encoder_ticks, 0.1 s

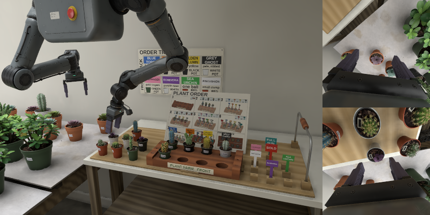R joints 46 8 -108 91 -46 -37 60, 208 90 110, -4 27 -96, -99 -14 0, 72. L joints -35 6 9 138 36 -107 16, 213 346 272, 0 0 -100, -82 58 0, 94. Torso joints 712. Base. Camera -712 -786 567, 82 51 -27, 52 -85 -3
2571,2138,820,3082,1521,1625,2727,72,1651,2118,2148,3617,2463,829,2226,94,712,0,0,2048

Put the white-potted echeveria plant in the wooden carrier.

2556,2125,787,3024,1584,1648,2682,72,1651,2119,2149,3618,2463,828,2226,94,711,0,0,2048
